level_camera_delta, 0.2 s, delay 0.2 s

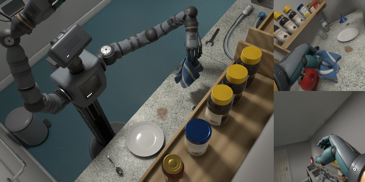R -316 418 717, 45 13 88, 67 -70 -24, 40, tips 15 19 124, 21 74 126, 4 74 125, -13 76 122, -27 77 109. L 133 947 823, -1 97 -25, 3 25 97, 0, tips 20 -51 119, 16 -63 127, 5 -47 122, -13 -49 122, -28 -51 109. Camera 2136, -11 82 56, 99 14 0

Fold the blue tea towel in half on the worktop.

R547554470500500514505t500498500i500502500m500503500r500502500l500502500 L500500500t500479487i504527489m500501499r500500500l500500500
